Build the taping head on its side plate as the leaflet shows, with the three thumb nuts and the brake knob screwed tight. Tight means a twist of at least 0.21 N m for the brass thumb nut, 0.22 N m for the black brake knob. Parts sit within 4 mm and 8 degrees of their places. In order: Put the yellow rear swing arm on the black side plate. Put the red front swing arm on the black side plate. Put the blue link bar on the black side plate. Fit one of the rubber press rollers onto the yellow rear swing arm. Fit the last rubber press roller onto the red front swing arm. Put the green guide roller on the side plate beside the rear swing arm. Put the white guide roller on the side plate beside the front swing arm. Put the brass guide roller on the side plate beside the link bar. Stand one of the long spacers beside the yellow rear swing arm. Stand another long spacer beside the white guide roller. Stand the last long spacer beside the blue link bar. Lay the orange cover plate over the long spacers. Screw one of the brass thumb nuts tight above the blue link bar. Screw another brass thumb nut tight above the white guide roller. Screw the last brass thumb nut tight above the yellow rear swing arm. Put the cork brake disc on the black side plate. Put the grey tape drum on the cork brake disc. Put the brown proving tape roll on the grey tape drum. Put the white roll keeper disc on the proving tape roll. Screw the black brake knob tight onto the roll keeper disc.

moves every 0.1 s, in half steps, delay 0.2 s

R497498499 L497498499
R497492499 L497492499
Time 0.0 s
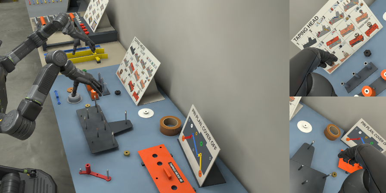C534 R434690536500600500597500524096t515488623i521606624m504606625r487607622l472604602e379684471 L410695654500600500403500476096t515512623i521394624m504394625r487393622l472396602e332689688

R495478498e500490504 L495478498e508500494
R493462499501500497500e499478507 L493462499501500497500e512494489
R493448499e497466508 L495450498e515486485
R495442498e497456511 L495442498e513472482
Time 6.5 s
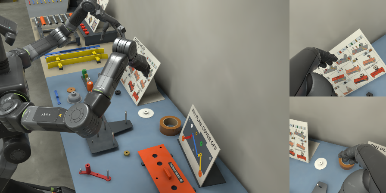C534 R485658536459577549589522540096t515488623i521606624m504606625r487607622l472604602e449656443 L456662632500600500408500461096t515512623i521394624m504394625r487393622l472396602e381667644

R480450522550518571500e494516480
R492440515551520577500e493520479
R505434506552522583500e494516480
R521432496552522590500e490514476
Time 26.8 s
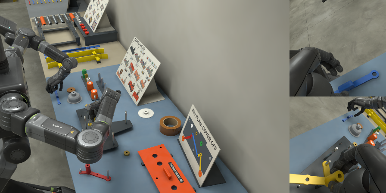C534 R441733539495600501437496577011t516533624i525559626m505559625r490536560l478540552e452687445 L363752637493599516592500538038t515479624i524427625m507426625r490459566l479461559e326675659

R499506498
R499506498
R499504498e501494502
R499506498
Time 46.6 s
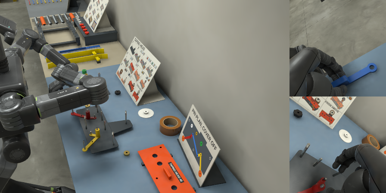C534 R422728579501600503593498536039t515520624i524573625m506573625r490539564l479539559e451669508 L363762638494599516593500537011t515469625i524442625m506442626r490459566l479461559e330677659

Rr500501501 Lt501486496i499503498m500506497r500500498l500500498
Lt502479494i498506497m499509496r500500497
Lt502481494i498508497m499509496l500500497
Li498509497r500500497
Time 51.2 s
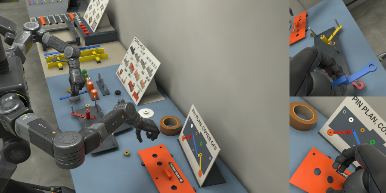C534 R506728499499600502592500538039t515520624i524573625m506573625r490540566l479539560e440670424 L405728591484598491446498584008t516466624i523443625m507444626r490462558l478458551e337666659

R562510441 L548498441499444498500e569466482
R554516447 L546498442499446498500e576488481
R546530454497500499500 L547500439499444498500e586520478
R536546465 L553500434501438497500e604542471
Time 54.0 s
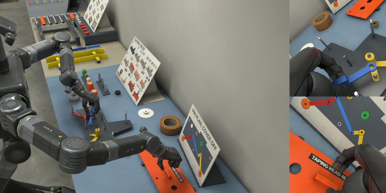C534 R527748479500600500592500538039t515520624i524573625m506573625r490540566l479539560e442678426 L431738560500598483400500500008t516466624i523443625m507444626r490462558l478458551e382675643

L498510501
R496496502 L496510502
L496510502
L498510501e504500498
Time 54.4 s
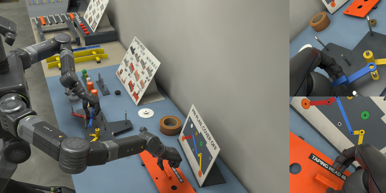C534 R527748479500600500592500538039t515520624i524573625m506573625r490540566l479539560e443678426 L432741560500599484400501503008t516466624i523443625m507444626r490462558l478458551e383677643

L498510501
L498510501
L496510502
L496510502
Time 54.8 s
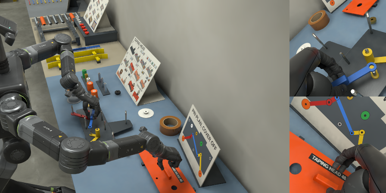C534 R527748479500600500592500538039t515520624i524573625m506573625r490540566l479539560e442678426 L432743560500599485400501503008t516466624i523443625m507444626r490462558l478458551e383677642

L496510502
L498512501
L497510499
L497510499
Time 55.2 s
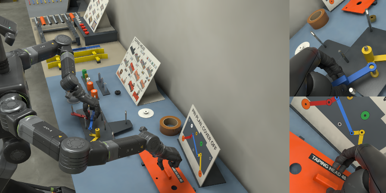C534 R527748479500600500592500538039t515520624i524573625m506573625r490540566l479539560e442678426 L432745560500599484400501503008t516466624i523443625m507444626r490462558l478458551e383679642

L498510501
L498508501
L498506501
L498506501
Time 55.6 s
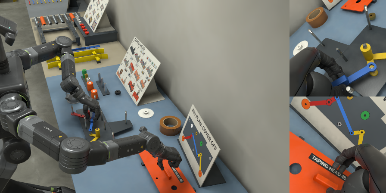C534 R527748479500600500592500538039t515520624i524573625m506573625r490540566l479539560e442678426 L432748560500599484400501503008t516466624i523443625m507444626r490462558l478458551e383681642

L496506502
L496508502
L496508502
L498510501
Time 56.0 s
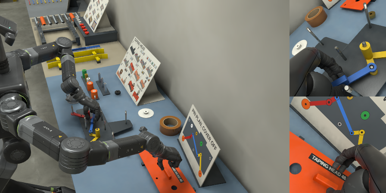C534 R527748479500600500592500538039t515520624i524573625m506573625r490540566l479539560e442678426 L432750560500599484400501503008t516466624i523443626m507444626r490462558l478458551e383683642

L498510501
L498512501
L496510502
L496510502
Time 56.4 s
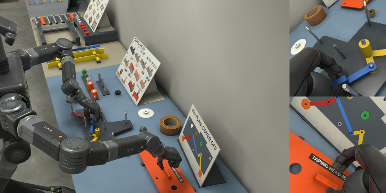C534 R527748479500600500592500538039t515520624i524573625m506573625r490540566l479539560e442678426 L432752560500599484400501503008t516466624i523443626m507444626r490462558l478458551e383684642

hold
L498502501
hold
hold
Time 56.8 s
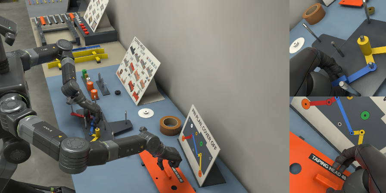C534 R527748479500600500592500538039t515520624i524573625m506573625r490540566l479539560e442678426 L432754560500599484400501503008t516466624i523443626m507444626r490462558l478458551e383686642

hold
L498498501t501486496i499507498m499507497r500501501
L498496501t500495499i500502499m500503499
Lt500501500i500499500m500499500r500499500
L497492499t500501500i500498500m500499500r500499499
L496472500t500501500i500498500m500498500e504474500
L498446501t500502500i500498500m500498500
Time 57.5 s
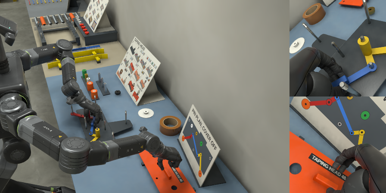C534 R527748479500600500592500538039t515520624i524573625m506573625r490540566l479539560e443678426 L432754560500599484400501503010t516468625i524442626m507443626r490463559l478458551e383686642

L498418501t500505500i500494500m500493500r500500501l500501501
L497404506t500510500i500489500m500488500r500500502
L492398531503502501500t500514500i500485500m500484500r500499505l501502505
L487408566504500500500t500516500i500483500m500483500l500501503e435426540
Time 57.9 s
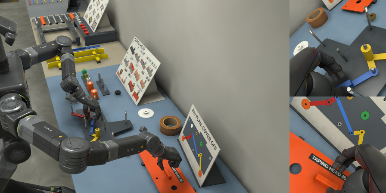C534 R527748479500600500592500538039t515520624i524573625m506573625r490540566l479539560e442678426 L432745560501599484400501503016t515470625i523439626m507439626r490462558l478458551e383679642

Re500500500 L478440601504500500500t500517500i500483500m499483500l501501506e396448556
L472476627505500502500t500511499m499489499r500500502e371482560
L468496643505502502500r500500502l501501504e352502557
L469496645506502499500r500499501e352504541
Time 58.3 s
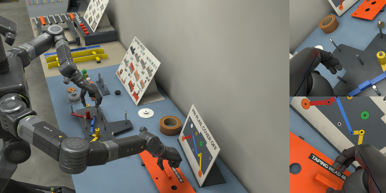C534 R527748479500600500592500538039t515520624i524573625m506574625r490540566l479539560e442678426 L431729568501599486400501503050t515486625i523421626m507421626r490461563l478460555e371666650

L470500642506500499500r500499501
L472498641507500501500
L470498642r500499501
L471498644505502502500
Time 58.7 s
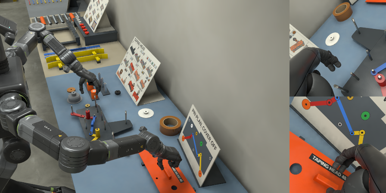C534 R527748479500600500592500538039t515520624i524573625m506573625r490540566l479539560e443678426 L425728596501600490400501504066t515494624i523413626m506413625r490461565l479461559e342667659

L470500642507502501500
L472500641509500500500
L472502632
L475508617504500500500
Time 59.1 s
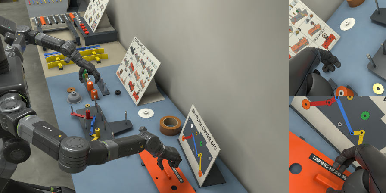C534 R527748479500600500592500538039t515520624i524573625m506573625r490540566l479539560e443678426 L419728628500600494400500504066t515494624i523413626m506413625r490460566l479461560e321672658

L480526596504502500500
L485544575506502499500
L491554548
L493554526504500500500
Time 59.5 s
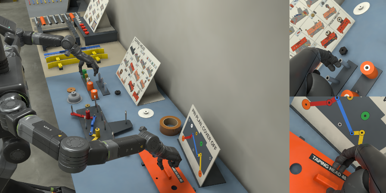C534 R527748479500600500592500538039t515520624i524573625m506573625r490540566l479539560e443678426 L414730652500600497400500504066t515494624i523413626m506413625r490460566l479461560e312674657

L496546509503500501500
L497534504
L500518500
hold
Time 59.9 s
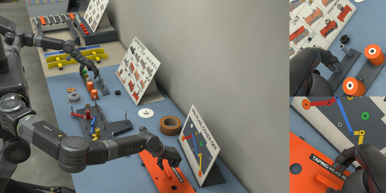C534 R527748479500600500592500538039t515520624i524573625m506573625r490540566l479539560e443678426 L412741659500600499400500505066t515494624i523413626m506413625r490460566l479461560e313675657

hold
hold
L497498499
L497502499t500496500i500502499m500503500
L497518499t500493500i500504499m500505500
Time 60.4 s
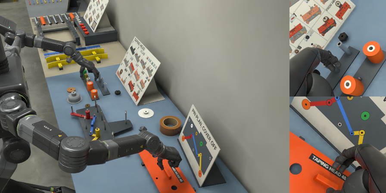C534 R527748479500600500592500538039t515520624i524573625m506573625r490540566l479539560e443678426 L413743659500600500400500505066t515494624i523413626m506413625r490460566l479461560e313675657

L497538499i500505500m500505500
L498546501t500495500i500506500m500505500
L500542500t499495500i500506500m500505500e516498505
L500532500i500505500m500505500
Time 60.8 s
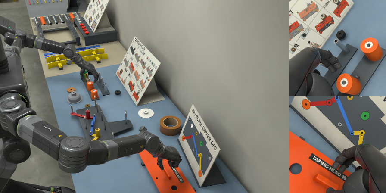C534 R527748479500600500592500538039t515520624i524573625m506573625r490540566l479539560e443678426 L412748659500600500400500505055t516488624i523418625m506418625r490460566l479461560e314676657

L499520498t500496500i500504500m500505500
L497512499t500496500i500504500m500505500
L497502499i500504500m500505500
Lt500497500i500504500m500505500
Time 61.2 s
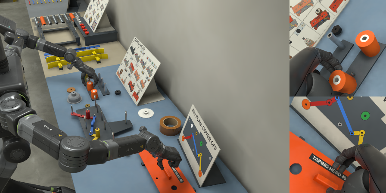C534 R527748479500600500592500538039t515520624i524573625m506573625r490540566l479539560e443678427 L412754659500600500400500505045t515484624i523424625m506424625r490460566l479461560e317676658

Lt500496500i500504500m500505500
Li500504500m500505500
Lt500501500i500504500m501500500
Lt500496500i500501500m500502499
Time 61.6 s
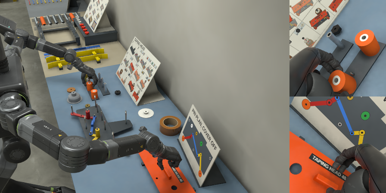C534 R527748479500600500592500538039t515520624i524573625m506573625r490540566l479539560e443678427 L412755659500600500400500505036t515480624i523429625m506430625r490460566l479461560e317676658

Lt501489498i500503499m500505498r500500498l500500498
Lt501482496i499506498m500508497r500500497l500500497
hold
Lt501483496i499508498m500509497r500500497l501500497
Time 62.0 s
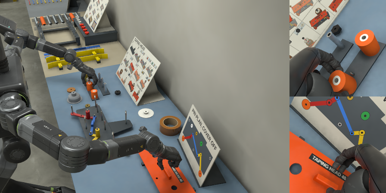C534 R527748479500600500592500538039t515520624i524573625m506573625r490540566l479539560e443678427 L412755659500600500400500505034t515479624i524429625m506430625r490460566l479461559e317676658

Lt501484497r500500497
Ll501499498
L501498497r500500497l500500498
hold
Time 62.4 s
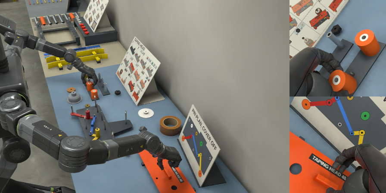C534 R527748479500600500592500538039t515520624i524573625m506573625r490540566l479539560e443678427 L412755659500600500400500505033t515478624i524430625m506431625r491460561l479461555e317676658

Lr500499497l500500498
hold
hold
L499478498r499499499l500499499
L499458498
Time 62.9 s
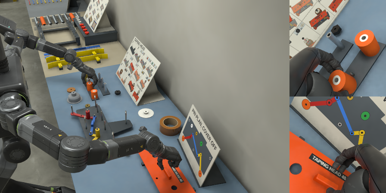C534 R527748479500600500592500538039t515520624i524573625m506573625r490540566l479539560e443678427 L412755659500600500400500505033t515478624i524430625m506431625r491459558l479460552e317676658

L500434500
L499420498r500499499l500499499
L501396493500510500500
L501386479500520500500
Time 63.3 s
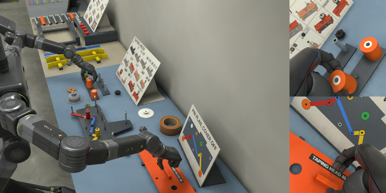C534 R527748479500600500592500538039t515520624i524573625m506573625r490540566l479539560e443678427 L413746659500600500400500505033t515478624i524430625m506431625r490458557l479459552e315675657

L504398444500532500500
L509422405500538500500
L514454375500542500500
Re502500499 L517480363500542500500e545482508
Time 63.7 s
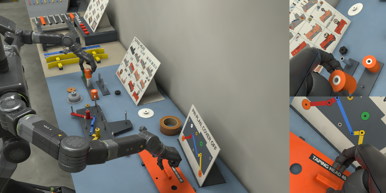C534 R527748479500600500592500538039t515520624i524573625m506573625r490540566l479539560e443678427 L413726652500600500402500520033t515478624i524430625m506431625r490458556l478459551e312674657

L516496357499542503500e557478511
L516498357498542501500e570478509
L513500356498544501500e578476507
L514500358499544498500e593476501
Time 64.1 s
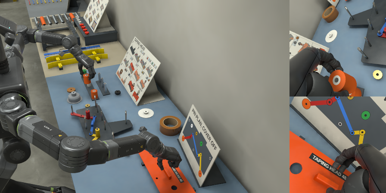C534 R527748479500600500592500538039t515520624i524573625m506573625r490540566l479539560e443678427 L416722624500600501412499547033t515478624i524430625m506431625r490458556l478459551e320671658

L514498358500542500500e605472495
L515498359497542499500
L515498359498542501500
L514496358499542498500
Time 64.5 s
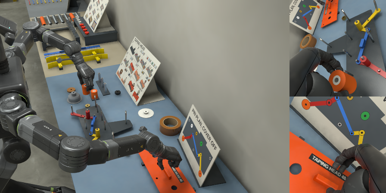C534 R527748479500600500592500538039t515520624i524573625m506574625r490540566l479539560e443678427 L419723596499600501429499571033t515478624i524430625m506431625r490458556l478459551e338665659

L512498358499542498500e632482454
L512498358497542499500e631484441
L513498360498542501500e629488428
L513498360499540498500e626498412
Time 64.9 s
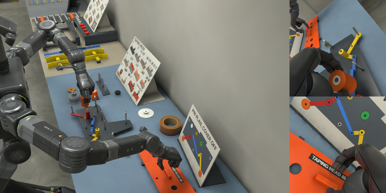C534 R527748479500600500592500538039t515520624i524573625m506573625r490540566l479539560e443678426 L423723568500600501453499588033t515478624i524430625m506431625r490458556l478459551e364661652

L512498363499540498500e613506410
L512498367497540499500e605512398
L511496382497536499500
L510498393499532498500
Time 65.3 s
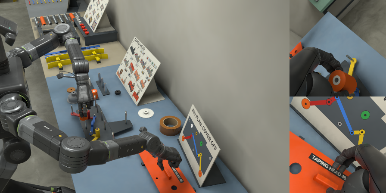C534 R527748479500600500592500538039t515520624i524573625m506573625r490540566l479539560e443678426 L425723543500600501477499597032t515478624i524430625m506431625r490458556l478459551e389660636

L507508413499526498500
L505518432499520498500
L503528458
L501534479e514518475
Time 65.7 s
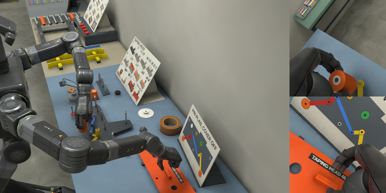C534 R527748479500600500592500538039t515520624i524573625m506573625r490540566l479539560e443677427 L428724519500600501501499600033t515478624i524430625m506431625r490458556l478459551e404664617

L498532496500500500500e506512490
L496522500
L496512502
hold
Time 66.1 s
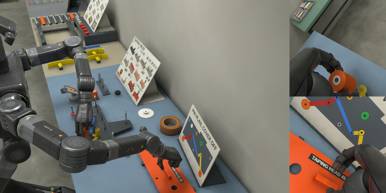C534 R527748479500600500592500538039t515520624i524573625m506573625r490540566l479539560e443677427 L429730515500600501504499600033t515478624i524430625m506431625r490458556l478459551e407668611

hold
Lt502483496i499508499m499508498r500499500
hold
hold
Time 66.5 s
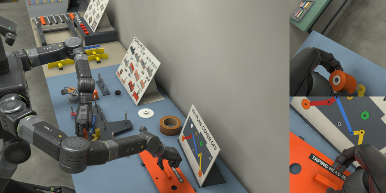C534 R527748479500600500592500538039t515520624i524573625m506573625r490540566l479539560e443677427 L429731515500600501504499600032t515478624i524430625m506431625r490458556l478459551e408669611

hold
L495498503
hold
hold
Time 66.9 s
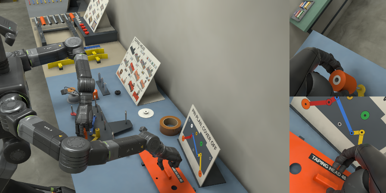C534 R527748479500600500592500538039t515520624i524573625m506574625r490540566l479539560e443678427 L429731515500600501504499600032t516478624i524430625m506431625r490457556l478459551e408669611

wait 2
L498502501498500501500
L498506501499500503500
L500510500499500503500t500483496
L498510501
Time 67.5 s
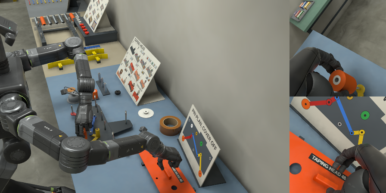C534 R527748479500600500592500538039t515520624i524573625m506573625r490540566l479539560e443678427 L428731515500600501504499600032t516478624i524430625m506431625r490457556l478459551e407669612

L498510501
L496510502
L498508501
L498506501
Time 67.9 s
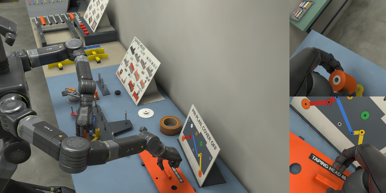C534 R527748479500600500592500538039t515520624i524573625m506573625r490540566l479539560e443678427 L428734515498600500504500600032t515478624i524430625m506431625r490457556l478459551e408671611

L498504501
L496506502
L496506502
L496504502
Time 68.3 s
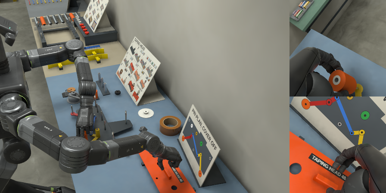C534 R527748479500600500592500538039t515520624i524573625m506573625r490540566l479539560e443678427 L429736515498600500504500600032t515478624i524430625m506431625r490457556l478459551e408673611

hold
hold
L498512501
L498526501
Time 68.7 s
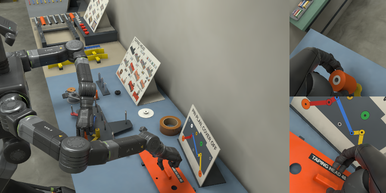C534 R527748479500600500592500538039t515520624i524573625m506573625r490540566l479539560e443678427 L429737515498600500504500600032t515478624i524430625m506431625r490457556l478459551e408673611

L496538502
L496540502e502522495
L496536502e502516495
L498528501e502514495
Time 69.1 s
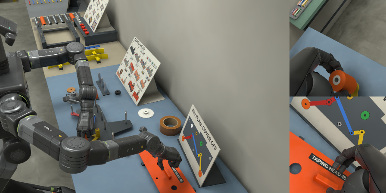C534 R527748479500600500592500538039t515520624i524573625m506573625r490540566l479539560e443678427 L429743515498600500504500600032t515478624i524430625m506431625r490457556l478459551e408676611

L500518500e502514495
L500512500e502512495
Le501504497
hold
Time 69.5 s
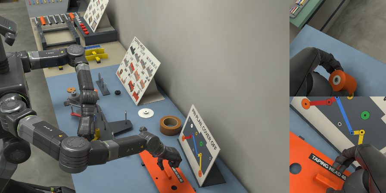C534 R527748479500600500592500538039t515520624i524573625m506573625r490540566l479539560e443677427 L429748515498600500504500600032t515478624i524430625m506431625r490457556l478459551e408679610

L498498501
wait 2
Lt500492498i500504499m500504499
Lt500499500i500501500m500501500
L497496499t500501500i500499500m500499500
